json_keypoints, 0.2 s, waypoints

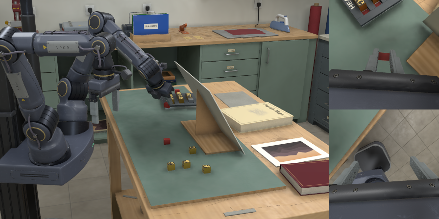R 341 -350 1093, -1 1 -100, -35 -94 0, 110. L 498 158 955, 29 51 -81, 87 -49 0, 23. Base. Camera 636 -1588 1587, -8 93 -36, 100 9 0
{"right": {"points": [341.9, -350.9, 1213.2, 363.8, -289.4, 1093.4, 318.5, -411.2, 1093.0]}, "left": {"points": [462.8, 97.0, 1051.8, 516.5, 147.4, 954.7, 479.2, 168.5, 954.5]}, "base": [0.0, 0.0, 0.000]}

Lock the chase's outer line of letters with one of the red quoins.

{"right": {"points": [341.8, -350.6, 1213.3, 363.8, -289.2, 1093.4, 318.5, -411.0, 1093.2]}, "left": {"points": [446.2, 136.9, 1044.3, 489.4, 193.2, 947.1, 471.9, 203.1, 947.0]}}
